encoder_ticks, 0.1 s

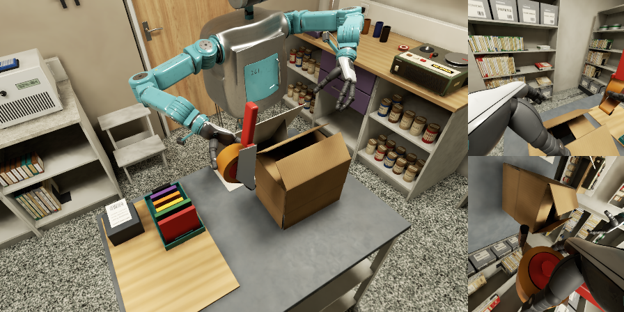R joints 70 84 -59 92 113 -35 -119, 569 -483 379, 92 -26 -31, 18 95 -26, 96, tips 16 -10 123, 22 110 120, 5 109 125. L joints 107 13 -89 72 93 -45 67, 575 -99 433, -12 -66 -74, -98 18 0, 96, tips 15 12 123, 21 -104 125, 4 -106 125. Torso joints 413. Base. Camera 1078 -793 972, -62 38 -69, 58 81 -7
2845,3000,1374,3098,3338,1652,691,96,16,-10,123,22,110,120,5,109,125,3260,2198,1039,2863,3102,1536,2806,96,15,12,123,21,-104,125,4,-106,125,413,0,0,2048

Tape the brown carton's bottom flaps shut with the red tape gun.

2813,3037,1349,3190,3276,1737,774,89,14,19,125,21,89,125,4,81,126,3215,2205,1017,2881,3054,1578,2829,96,16,12,123,21,-105,125,4,-106,125,413,0,0,2048
